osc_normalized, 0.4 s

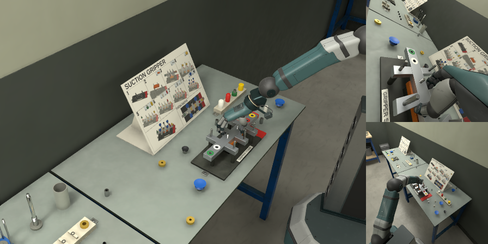R 313 -613 900, 0 -1 -100, 37 -93 0, 48, tips 15 14 124, 20 77 125, 5 78 125. Base. Camera 1534 -428 1906, -75 -24 -62, -34 94 5

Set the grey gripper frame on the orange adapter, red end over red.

[0.001, -0.001, -0.021, -0.002, -0.008, 0.004, 0.28, -0.027, -0.242, 0.076, -0.006, 0.153, 0.039, 0.007, 0.082, 0.026, 0.000, 0.000, 0.000]
